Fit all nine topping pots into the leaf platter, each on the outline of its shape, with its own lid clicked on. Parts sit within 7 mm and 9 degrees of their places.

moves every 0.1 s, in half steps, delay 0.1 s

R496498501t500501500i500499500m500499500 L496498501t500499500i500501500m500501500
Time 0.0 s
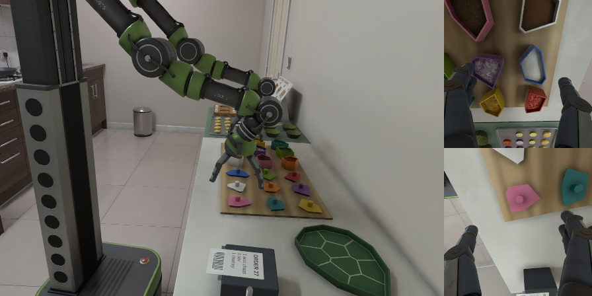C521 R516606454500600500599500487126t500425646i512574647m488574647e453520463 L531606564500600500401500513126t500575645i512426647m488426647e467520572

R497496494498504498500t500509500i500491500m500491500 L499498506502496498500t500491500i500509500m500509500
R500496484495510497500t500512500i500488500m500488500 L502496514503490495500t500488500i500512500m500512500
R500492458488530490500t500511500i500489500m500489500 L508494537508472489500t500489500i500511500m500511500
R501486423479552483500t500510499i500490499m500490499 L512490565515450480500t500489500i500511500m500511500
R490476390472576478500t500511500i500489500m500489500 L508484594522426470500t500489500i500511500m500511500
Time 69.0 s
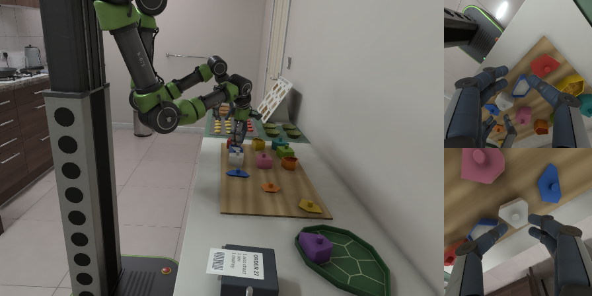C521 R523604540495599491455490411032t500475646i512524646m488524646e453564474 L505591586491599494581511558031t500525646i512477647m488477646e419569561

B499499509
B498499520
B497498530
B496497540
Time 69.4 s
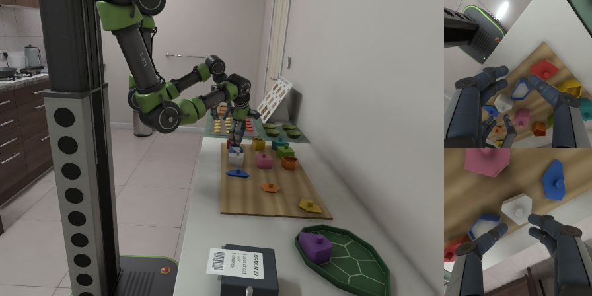C521 R520604546496599491459490409031t500475646i512524646m488524646e454564476 L500591590491599494577511562031t500525646i512477647m488477646e415569561

B495497549
B494497557
B493496564
B493495571
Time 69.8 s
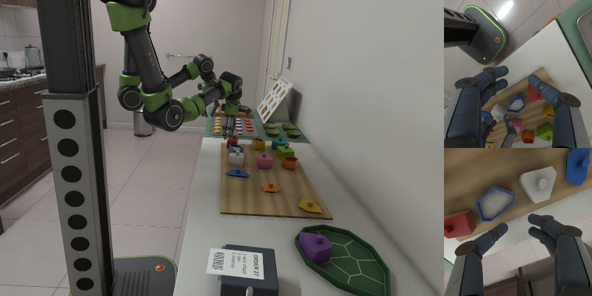C521 R510604562497599490475490404031t500475646i512524646m488524646e457564483 L483591603493599492566511574031t500525646i512477647m488477646e404569560

B493495575
B492495578
R499500497 B492495580
B492494581
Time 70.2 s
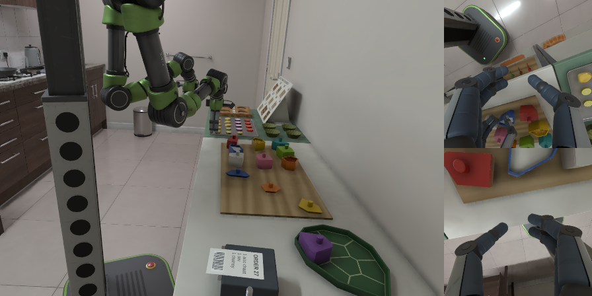C521 R492604582500599490498490401031t500475646i512524646m488524646e458564492 L456591615495599491547511588031t500525646i512477647m488477646e389569555

B492494580
B492495578
B493496574
B493496569
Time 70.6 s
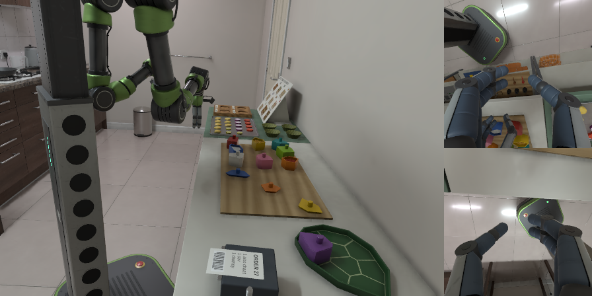C521 R469604597502599490521490403031t500475646i512524646m488524646e457564502 L427591620497599490525511596031t500525646i512477647m488477646e376569547

B493496562
B494496555
B495497547
B496497538
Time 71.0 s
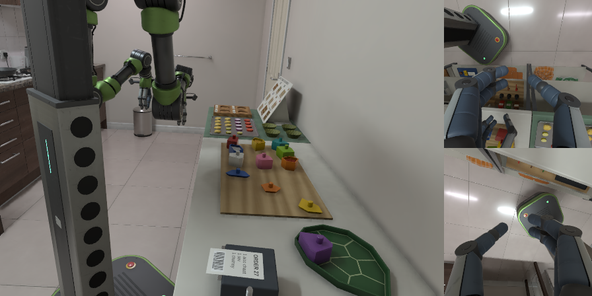C521 R451604604504599490537490408031t500475646i512524646m488524646e455564508 L405591620499599489509511599031t500525646i512477647m488477646e367569539

B497498528
B499499517
B500500507
hold
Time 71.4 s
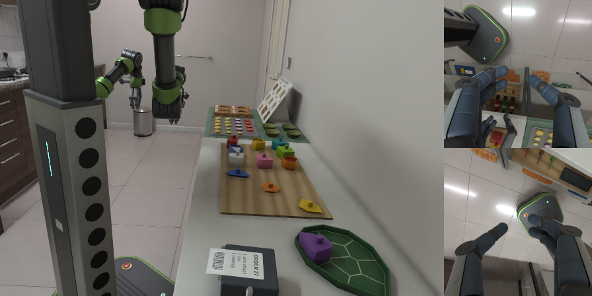C521 R444604606504599491543490410031t500475646i512524646m488524646e454564510 L398591619499599489503511599031t500525646i512477647m488477646e365569536

hold
hold
hold
E492500
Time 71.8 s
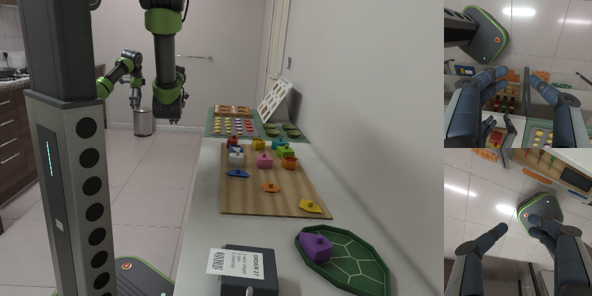C521 R444604606504599491543490410031t500475646i512524646m488524646e454564510 L398591619499599489503511599031t500525646i512477647m488477646e365569536

E470500
E437500
E404500
E379500
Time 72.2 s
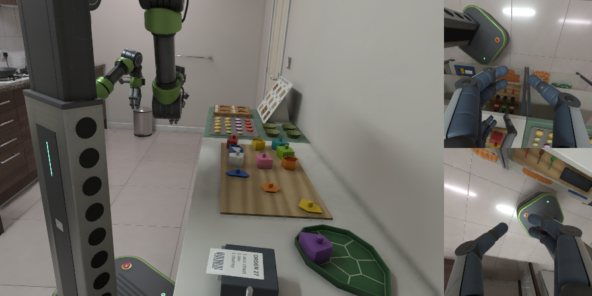C521 R444604606504599491543490410031t500475646i512524646m488524646e454564510 L398591619499599489503511599031t500525646i512477647m488477646e365569536

E369499
E374499
E395499
E429500
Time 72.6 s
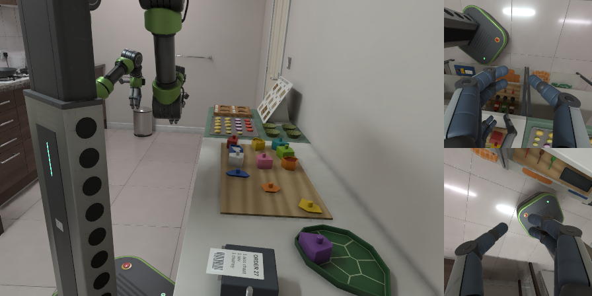C521 R444604605504599491543490410031t500475646i512524646m488524646e454564510 L398591619499599489503511599031t500525646i512477647m488477646e365569536

hold
hold
hold
hold
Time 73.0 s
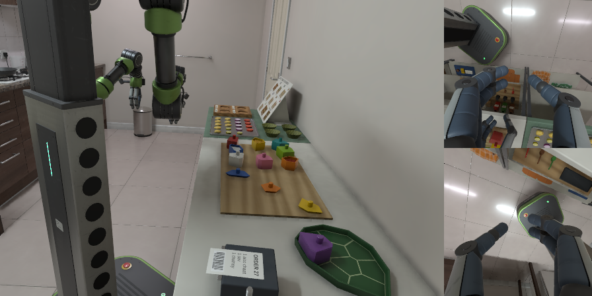C521 R444604606504599491543490410031t500475646i512524646m488524646e454564510 L398591619499599489503511599031t500525646i512477647m488477646e365569536

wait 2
R502498498
R510498496500498500500
R524498494500496500500
R554498488500490500500
R588500484500486500500
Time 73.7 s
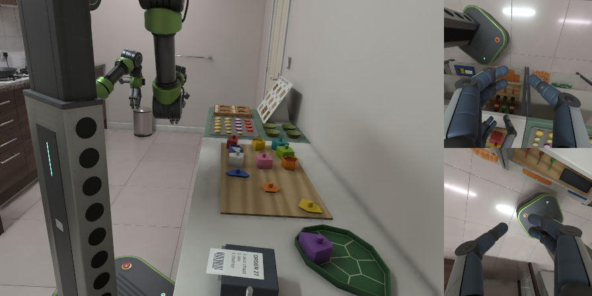C521 R447604605504599491544490411031t500475646i512524646m488524646e455564510 L398591619499599489503511599031t500525646i512477647m488477646e365569536

R620500479500480500500
R638500477500476500500
R646498475500474500500
R648498475500474500500
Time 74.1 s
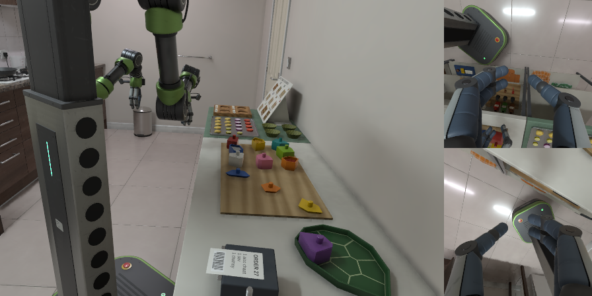C521 R466604602505599491554490416031t500475646i512524646m488524646e462564509 L398591619499599489503511599031t500525646i512477647m488477646e365569536

R650498475500474500500
R650498473500474498500
R650498473500474498500
R648498475500474498500
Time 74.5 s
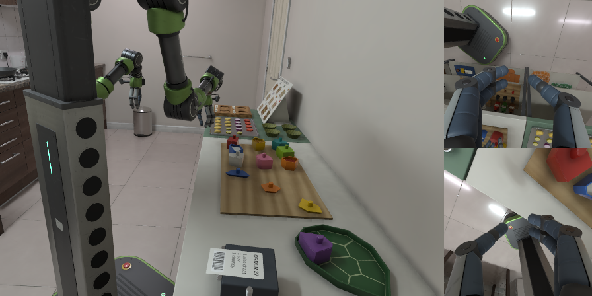C521 R491604598506599492566490425031t500475646i512524646m488524646e470563511 L398591619499599489503511599031t500525646i512477647m488477646e365569536

R642498475500476500500
R628498479500478500500
R598500482500482500500
R564504486
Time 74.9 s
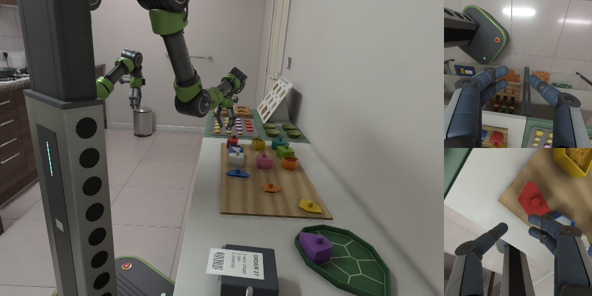C521 R514604595507600493575490435031t500475646i512524646m488524646e480559514 L398591619499599489503511599031t500525646i512477647m488477646e365569536

R532506492500494498500
R512506496
hold
hold
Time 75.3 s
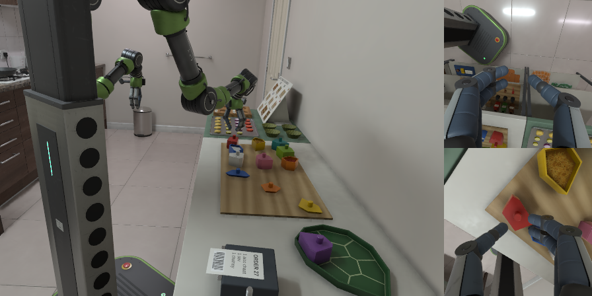C521 R520605594508599494578490438031t500475646i512524646m488524646e482558515 L398591619499599489503511599031t500525646i512477647m488477646e365569536

hold
hold
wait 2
R496498500
hold
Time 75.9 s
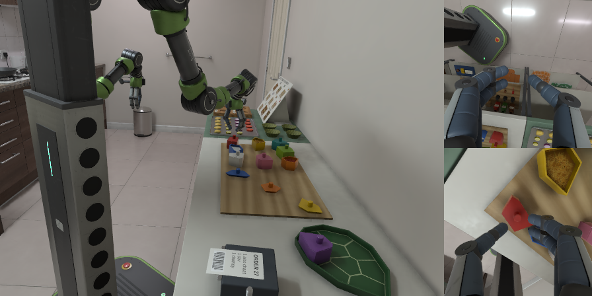C521 R520605594508599494578490438031t500475646i512524646m488524646e481558515 L398591619499599489503511599031t500525646i512477647m488477646e365569536

hold
hold
R502516498t500505500i500496500m500496500
R502534498i500495500m500495500
R502544498t500506500
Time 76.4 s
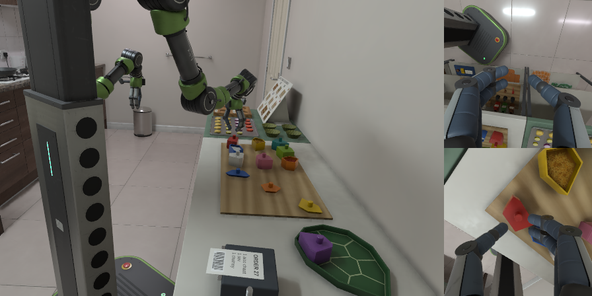C521 R520607594508599494578489438028t500477646i512522647m488522646e481558515 L398591619499599489503511599031t500525646i512477647m488477646e365569536

R500542498t500506500i500495500m500495500
R500530498500500500500t500505500i500495500m500495500
R500518498t500506500i500495500m500495500
R500508498t500506500i500495500m500495500
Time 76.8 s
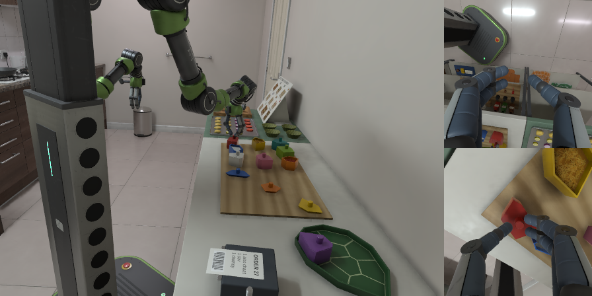C521 R520613594508599493578489438016t500484646i512516647m488517647e481558515 L398591619499599489503511599031t500525646i512477647m488477646e365569536

Rt500506500i500495500m500495500
Rt500506500i500495500m500495500
Rt500500499i500495500m500500499
Rt500503498i500498499m500498499
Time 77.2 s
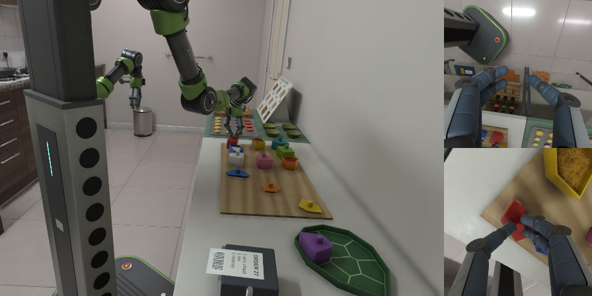C521 R520614594508599493578489438008t500488646i512512647m488514647e481558515 L398591619499599489503511599031t500525646i512477647m488477646e365569536

Rt500507497i500496498m500495498
Rt500511496i500495497m500493498
Rt500508497i500496498m500494498
hold
Ri500495498
R498492498 L502498496500498500500
R498480498 L506498492500494500500
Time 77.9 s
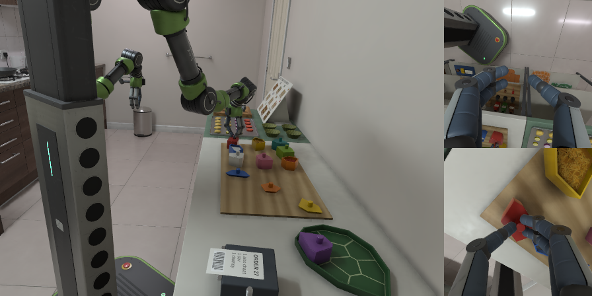C521 R520614594508599493578489438006t500490645i512512646m488513647e481558515 L398591619499599489503511599031t500525646i512477647m488477646e365569536

R502456488500504500500 L516498482504482498500
R506426472500508500500t500507497m500493498 L532500468508466496500
R516406438500518500500i500494498 L550500448512446488500
R525400400500532500500t500508496m500492497 L564498434518432480500
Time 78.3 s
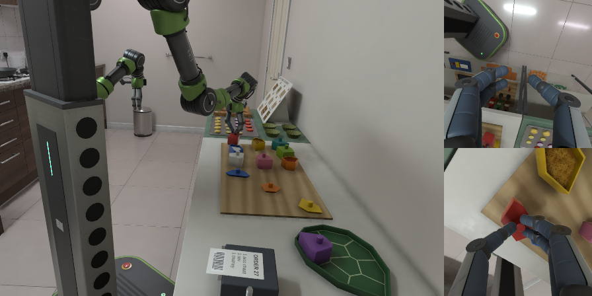C521 R522604590508599493575490435006t500490645i512512646m488513647e481559512 L403592615503600493486508599031t500525646i512477647m488477646e362568534

R533418364500542500500t500509496i500493497 L572498424520422470500
R539446344500550500500m500491496 L576498420520418462500
R541474334498554500500m500491497 L578500420514416452500
R543490330498554502500 L578502422506416444500
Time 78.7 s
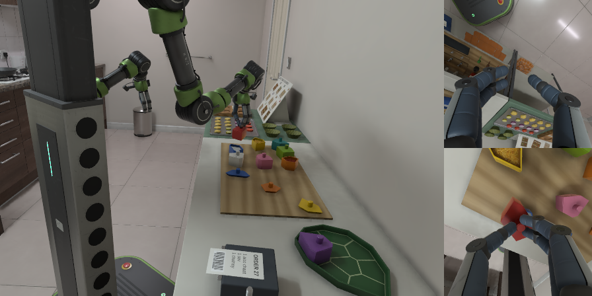C521 R528593567506600492556490418005t500490645i512511646m488513647e477565499 L416591602522597510445504583031t500525646i512477647m488477646e351567531

R543496330498554500500 L580502422496418438500
R543500328498554500500 L580504422486422434500
R543500328498556500500 L582504420474424434500
R543500328498556500500 L584504416462424436500
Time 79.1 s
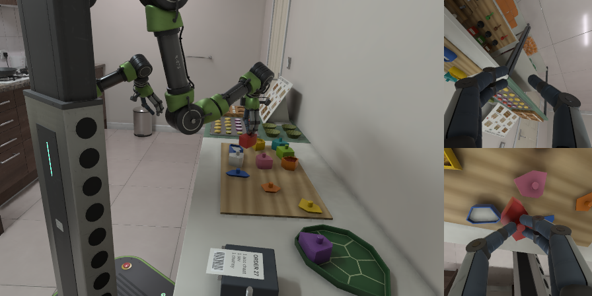C521 R535593539503600491528491404005t500490645i512511646m488513647e470568486 L430592590548585522420532551031t500525646i512477647m488477646e343565533

R543500328498556500500 L588504416450426440500
R543500328496556500500 L590504416440428446500
R543500328496554500500 L592502416432430454500
R545500326496554500500 L594500416426430464500
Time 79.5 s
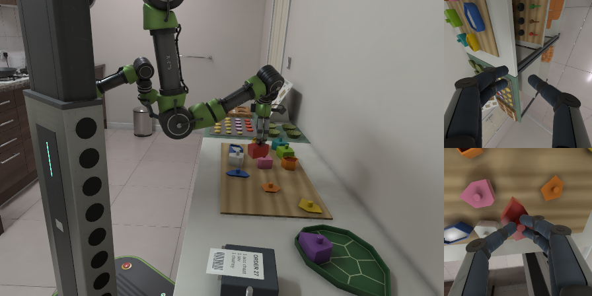C521 R542593511499600490496490401005t500490645i512511646m488513647e465569480 L446592576564573523424565502031t500525646i512477647m488477646e345566538

R543500326498554500500 L596498414424430474500
R543500326498556500500 L598498414422430482500
R543500326498556500500 L600496415422430492500
R543500326498556500500 L600494417424428502500
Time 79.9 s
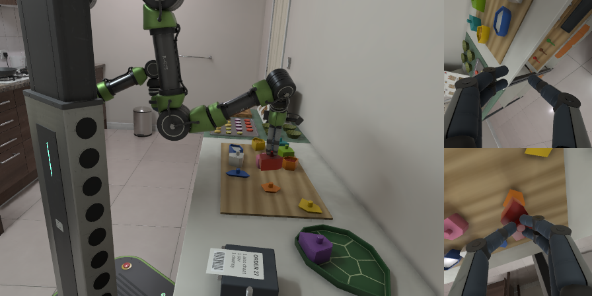C521 R550593482496600491466490406005t500490645i512511646m488513647e467569477 L462592562564574519444563446031t500525646i512477647m488477646e357569543

R545500326496554500500 L600492417428426514500
R543500324496554500500 L602492417432422526500
R543498324496554500500 L604492417440418534500
R543498324498556498500 L606492417446416540500
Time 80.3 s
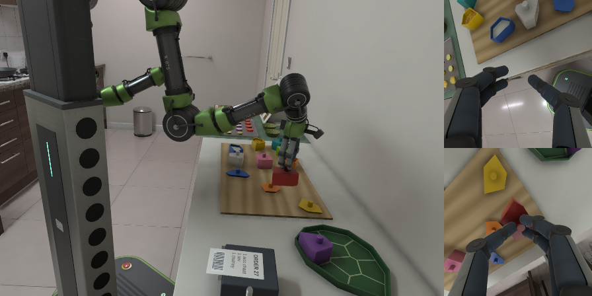C521 R557593454492599493439490422005t500490645i512511646m488513647e475567471 L478592549547587514472530409031t500525646i512477647m488477646e377569547

R543498324498556498500 L606490417456412544500
R541498324498556498500 L606490417466410546500
R541498324498554500500 L606496417474406544500
R541498324498554500500 L606504417482406540500
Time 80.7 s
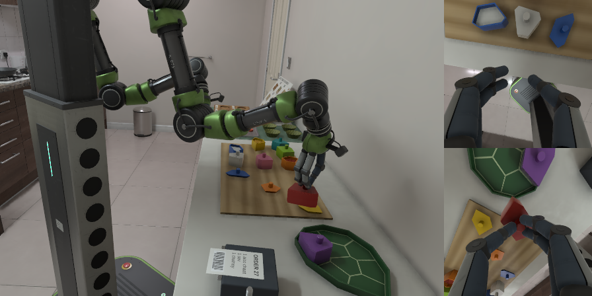C521 R565593426491599495417490445005t500490645i512511646m488513647e485564460 L495592535515598511518508402031t500525646i512477647m488477646e402564546

R541498326498554500500 L604522419488404530500
R539496330498554498500t500508497i500494498m500490496 L604542421494404520500
R533498348498548498500 L598562424496408510500
R527500378496538498500 L588576432498416504500
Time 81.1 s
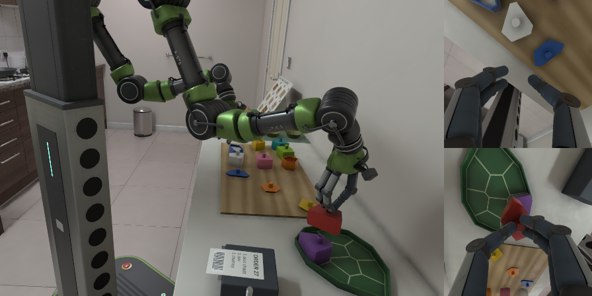C521 R572594398489599499405489472005t500490645i512511646m488513647e494556447 L512599521493599509565511425031t500525646i512477647m488477646e419555540

R516514418496526500500 L572578446498430498500
R508530456 L552572462498450496500
R502540482 L532558478500468496500
R498534492 L516538492500484496500
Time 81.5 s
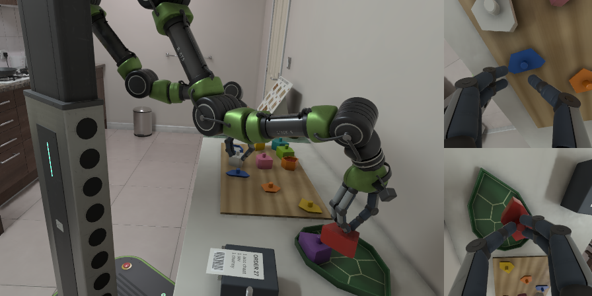C521 R574598388489599499402489483005t500490645i512511646m488513647e498552442 L522611513489599506586512450031t500525646i512477647m488477646e427549535

R498524498 L506520498
R496510498500500498500
hold
hold
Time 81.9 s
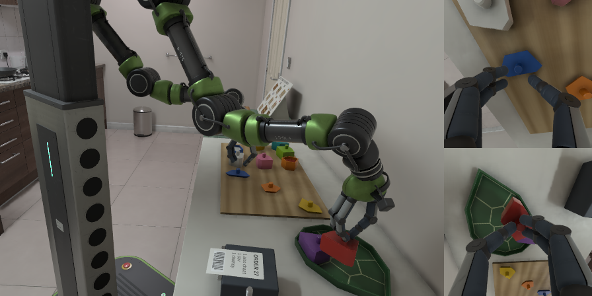C521 R574601387489599498402489483005t500490645i512511646m488513647e497552442 L523614513490599505587511452031t500525646i512477647m488477646e428549535

R498498500
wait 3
R496496502 L496498502
hold
R496496502 L496498502
L496498502
hold
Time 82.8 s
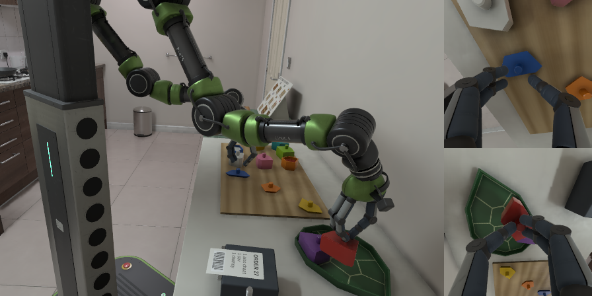C521 R574601388490599498402489483005t500490645i512511646m488513647e497552442 L523614513491599505587511452031t500525646i512477647m488477646e427549535

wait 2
R496506498504500502500 L498518500t500494500i500506500m500504501
R496518496506500502500 L498536500
R496528496506500502500 L498546500t500494500i500506500m500505500
R498534498 L498540500t500494500i500506500m500506500
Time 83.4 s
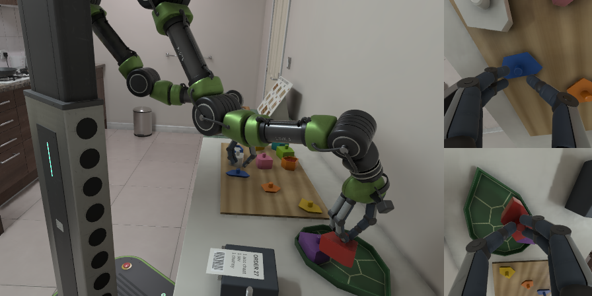C521 R574603387489599500402489483005t500490645i512511646m488513647e498551441 L523618514490599505587511452022t500520646i512481647m488479647e428548535

R498540500 L498528500t500494500i500506500m500506500
R498544500 L496518500t500494500i500506500m500506500
R496542500 Lt500494500i500506500m500506500
R496536500 Lt500494500i500506500m500506500
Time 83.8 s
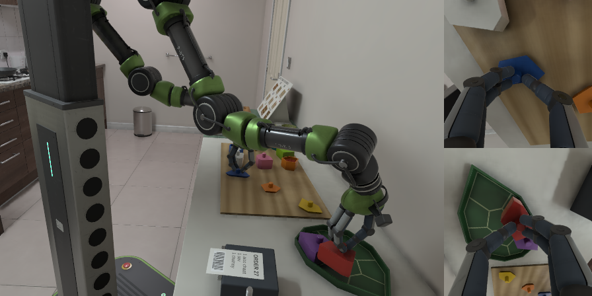C521 R574610387488599502402489483005t500490645i512511646m488513647e498551440 L523623514490599505587511452009t500513646i512487647m488486647e429547535

R496528500 Lt500499499i500502499m500501499
R496520500 Lt500496498i500504498m500504498
Lt500492496i500506497m500506497
Lt500489495i500508497m500508497
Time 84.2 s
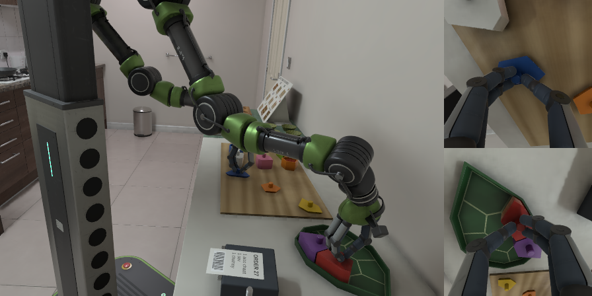C521 R574615387488599501402489483005t500490645i512511646m488513647e498551440 L523623514491599505587511452007t500512646i512489647m488487647e429547535

hold
Lm500508497
hold
hold
R498502500t500504499i500497499m500495498 L498496500
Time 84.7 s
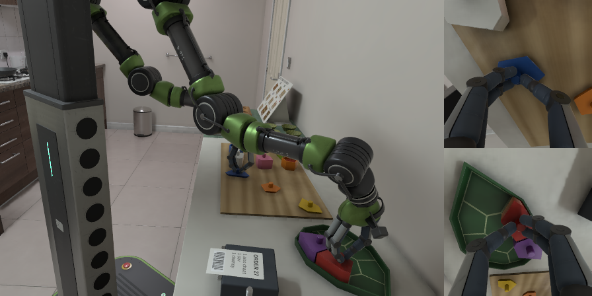C521 R574615387488599501402489483005t500490645i512511646m488513646e498551440 L523623514491599505587511452005t500511645i512490647m488488647e429547535

R498504500t500499500i500499500m500499500 L498490500
Rt500498500i500502500m500501500 L498478500
Rt500497500i500503500m500503500 L498466502
R496492502t500496500i500504500m500504500 L498450508500506500500
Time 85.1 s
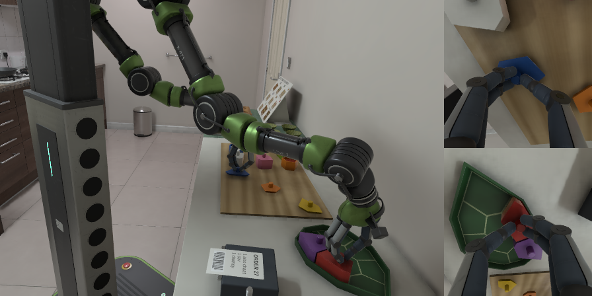C521 R574615387488599501402489483008t500488645i512512646m488514647e498551440 L523621514491599505587511452005t500511645i512490647m488488647e429548535

R496476504t500491500i500509500m500508500 L498440518500512500500
R498450518t500489500i500511500m500511500 L496432534500522500500
R498436538i500508500m500507500 L496432548500530500500
R502444576m500503500 L494438564500540500500
